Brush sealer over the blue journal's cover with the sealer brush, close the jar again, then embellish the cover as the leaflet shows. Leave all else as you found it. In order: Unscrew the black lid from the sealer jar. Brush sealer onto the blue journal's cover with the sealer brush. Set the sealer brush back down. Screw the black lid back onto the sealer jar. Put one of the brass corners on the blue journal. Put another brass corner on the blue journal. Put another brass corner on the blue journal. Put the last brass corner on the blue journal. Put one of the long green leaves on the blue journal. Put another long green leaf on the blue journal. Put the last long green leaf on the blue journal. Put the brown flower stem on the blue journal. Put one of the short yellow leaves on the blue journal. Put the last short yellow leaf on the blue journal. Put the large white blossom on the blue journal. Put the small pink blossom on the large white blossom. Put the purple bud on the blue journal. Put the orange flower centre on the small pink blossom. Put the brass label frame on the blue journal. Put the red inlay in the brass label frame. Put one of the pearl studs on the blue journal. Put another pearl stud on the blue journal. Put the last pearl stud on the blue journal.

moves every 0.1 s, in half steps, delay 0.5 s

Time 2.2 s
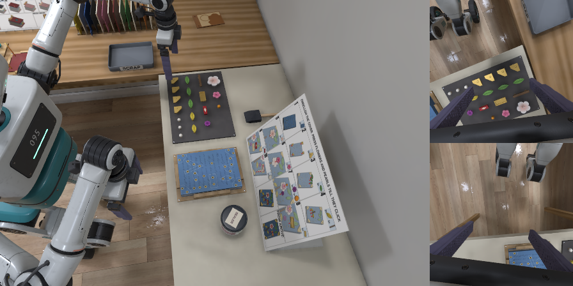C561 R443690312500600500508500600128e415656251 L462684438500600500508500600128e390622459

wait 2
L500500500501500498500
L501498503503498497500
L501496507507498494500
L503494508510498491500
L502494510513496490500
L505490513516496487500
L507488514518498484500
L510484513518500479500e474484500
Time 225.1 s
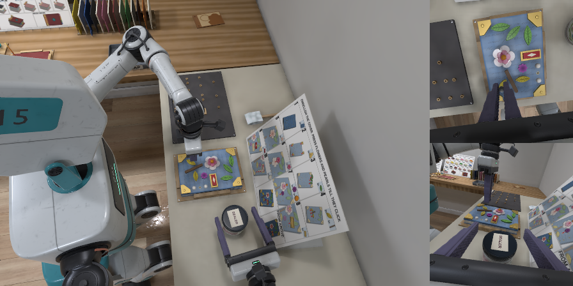C561 R519699301474531591596500528105e481670190 L487707346499600501516501401011e450639407

L501524498
hold
hold
hold
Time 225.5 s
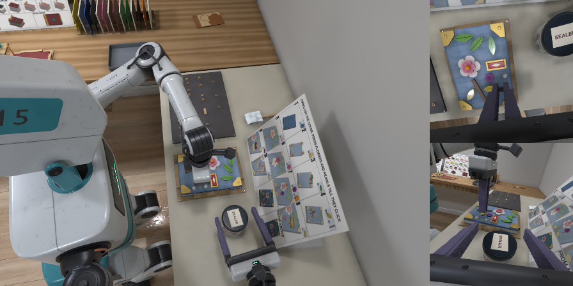C561 R519699301474531591596500528105e481670190 L493711329499600501516501401011e458641395

L500508500
L499516502
L499520502
L500518500
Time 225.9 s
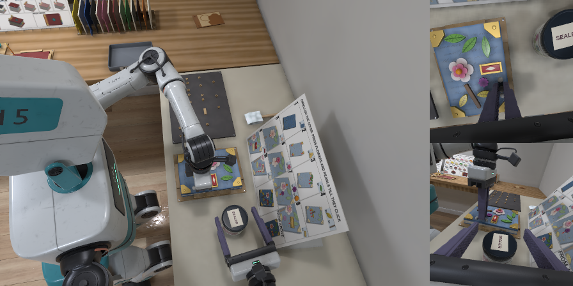C561 R519699301474531591596500528105e481670190 L493714329500600500516500401011e459642395

L500514500500500500500
hold
L499506502
L499502502
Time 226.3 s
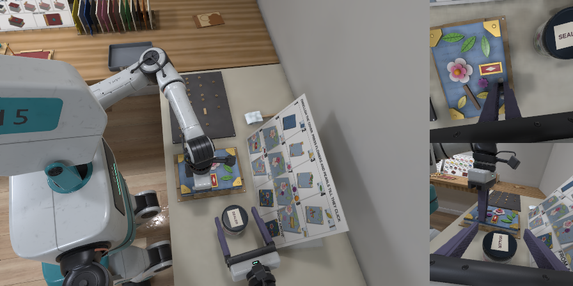C561 R519699301474531591596500528105e481670190 L493717329500600500516500401011e459644396

L499500502
hold
hold
L499500502500500500507
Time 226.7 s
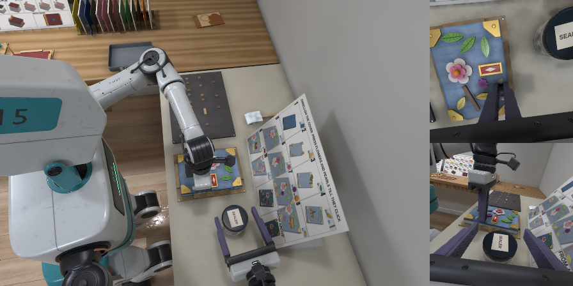C561 R519699301474531591596500528105e481670190 L493717329500600500516500401011e459644396

hold
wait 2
L501488498
L501466498
L502444505500500500540
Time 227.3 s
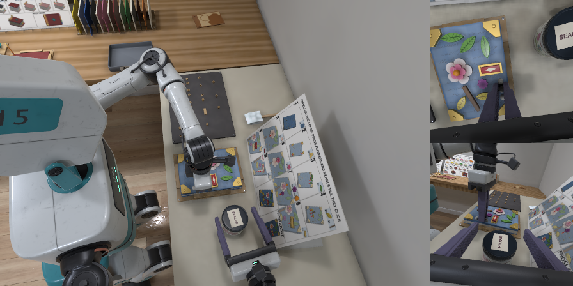C561 R519699301474531591596500528105e481670190 L493717329500600500516500401018e459644396

L505434518500500500540
L511424535500500500540
L517414551500500500540
L518412560502500501540
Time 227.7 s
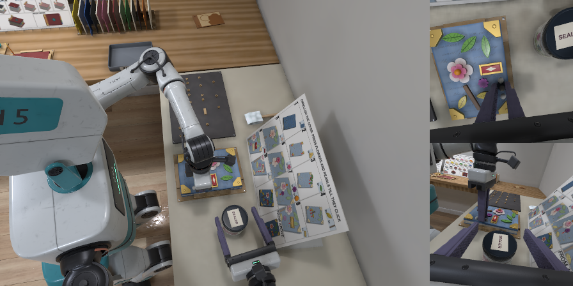C561 R519699301474531591596500528105e481670190 L493714329500600500516500401018e458642396

L518416558502500501540
L516432548500500500540
L512452533500500500530
L506472520
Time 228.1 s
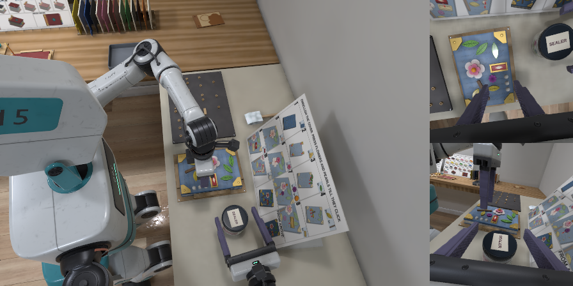C561 R519699301474531591596500528105e481670190 L495697336500600500516499401058e454636399

L503488508
hold
hold
hold
